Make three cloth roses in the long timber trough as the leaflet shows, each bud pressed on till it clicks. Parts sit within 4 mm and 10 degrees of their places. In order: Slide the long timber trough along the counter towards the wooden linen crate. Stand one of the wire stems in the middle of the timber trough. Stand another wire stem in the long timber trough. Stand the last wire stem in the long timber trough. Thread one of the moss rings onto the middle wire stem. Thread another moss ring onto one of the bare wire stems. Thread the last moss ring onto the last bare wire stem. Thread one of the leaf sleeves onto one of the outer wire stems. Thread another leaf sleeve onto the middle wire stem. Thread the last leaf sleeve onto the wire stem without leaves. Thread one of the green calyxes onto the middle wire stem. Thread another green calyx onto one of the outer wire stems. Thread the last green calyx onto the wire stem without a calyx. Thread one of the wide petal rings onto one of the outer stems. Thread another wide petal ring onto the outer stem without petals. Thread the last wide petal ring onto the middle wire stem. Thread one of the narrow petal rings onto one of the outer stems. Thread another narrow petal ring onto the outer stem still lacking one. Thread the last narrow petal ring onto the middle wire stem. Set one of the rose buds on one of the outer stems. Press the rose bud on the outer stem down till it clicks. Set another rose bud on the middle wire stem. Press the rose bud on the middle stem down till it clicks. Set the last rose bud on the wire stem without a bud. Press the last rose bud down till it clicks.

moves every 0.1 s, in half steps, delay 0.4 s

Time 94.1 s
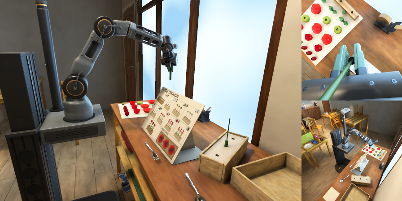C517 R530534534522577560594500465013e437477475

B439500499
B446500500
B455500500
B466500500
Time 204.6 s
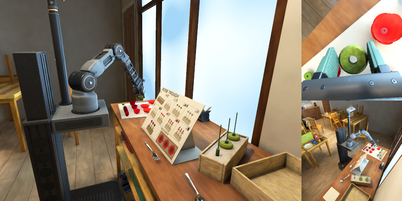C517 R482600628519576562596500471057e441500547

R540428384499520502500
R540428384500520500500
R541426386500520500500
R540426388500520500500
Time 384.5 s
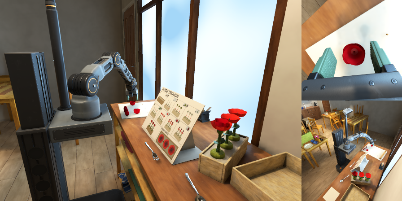C517 R461612630504589545600500491068e439518540

R501500498500500500460
R500500500500500500460
R500500500500500500460
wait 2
R500500500500500500460
R500500500500500500460
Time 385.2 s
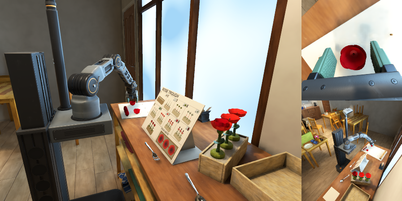C517 R461616630504589545600500491068e439522541

R500500500500500500490
R501500498500500500490
R501500498500500500490
hold
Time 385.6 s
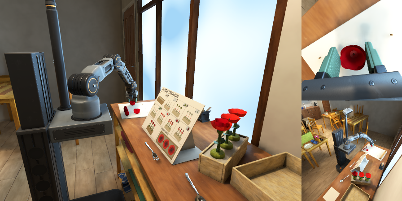C517 R461616630504589545600500491049e439522541

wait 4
R500476500
R502452496
R512436484500502500500
R529436465500506500500
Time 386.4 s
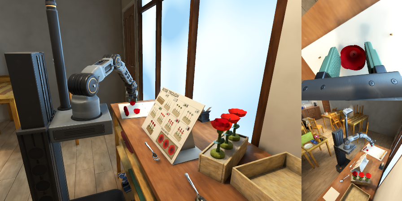C517 R461616630504589545600500491049e439522541

R544434448500508500500
R555432434500510500500
R561434427500510500500
R562438426498512499500
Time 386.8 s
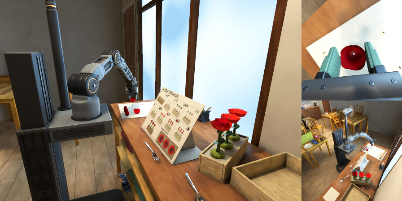C517 R464605627505589545599500489049e439512537

R562440426498512499500
R562438426497512501500
R563438426499512502500
R563438426500510500500
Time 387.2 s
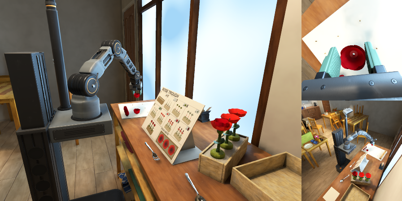C517 R476591613508589545598500482049e443498526

R563438426500510500500
R563438426498512499500
R563438426498512499500
R562438426500512500500
